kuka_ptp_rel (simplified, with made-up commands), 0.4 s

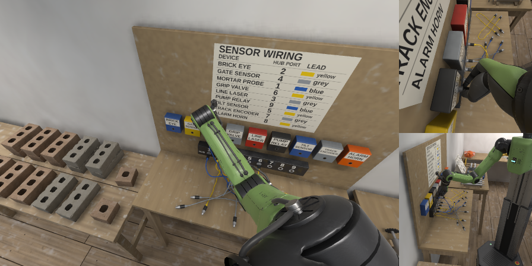R joints 24 23 87 -106 156, 544 -407 1069, 63 -15 -77, -74 -43 -52, 0, tips 12 37 123, 16 59 126, 7 45 63, -10 43 56. Torso joints 918. Base. Head -34 46. Camera 113 -43 1675, 58 -39 -72, -56 -83 0

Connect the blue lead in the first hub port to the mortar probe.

PTP_REL {A1 -1.77, A2 -0.22, A3 3.54, A4 -1.97, A5 0.83}
